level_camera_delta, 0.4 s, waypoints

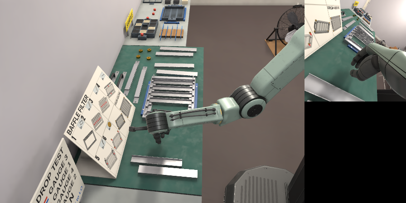R -24 915 764, 0 100 0, 16 0 99, 14, tips 19 40 148, 30 73 150, 8 73 150, -13 49 80. Base. Camera 976, -4 67 74, 100 6 0

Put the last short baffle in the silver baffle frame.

R484510430500499500499t500500500i500500500m500499500r500500500 B500500500
